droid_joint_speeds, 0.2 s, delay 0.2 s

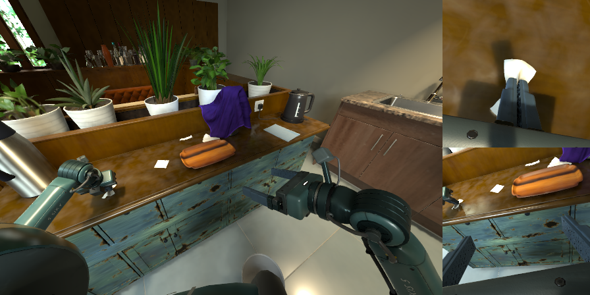R joints 24 26 -28 138 -133 70 10, 400 -14 1063, 50 77 -39, 81 -58 -9, 110. L joints -13 47 27 103 -146 81 33, 384 582 867, 36 32 -88, 67 -75 0, 2. Torso joints 412. Head 15 35. Camera 114 23 1357, 79 21 -57, 26 -97 0

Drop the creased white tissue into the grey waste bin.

[0.00, 0.00, -0.01, 0.00, -0.01, 0.00, 0.00, 0.00, 0.08, 0.10, 0.03, 0.26, 0.08, 0.32, 0.16, 1.00, 0.000, 0.00, 0.00]
